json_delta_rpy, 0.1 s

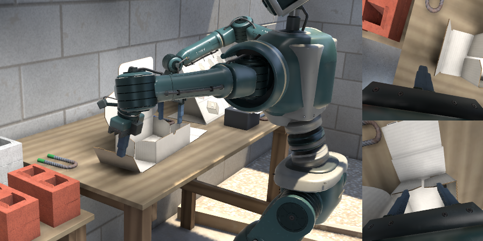R 501 -119 866, 1 0 -100, -100 -5 -1, 71. L 416 276 873, 20 0 -98, 5 -100 1, 0. Base. Camera -424 1324 1398, 50 -82 -30, -85 -53 4

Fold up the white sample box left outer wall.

{"left": {"position": {"x": -0.3, "y": -4.9, "z": -18.8}, "rotation": {"roll": 0.2, "pitch": -2.5, "yaw": 0.0}}}
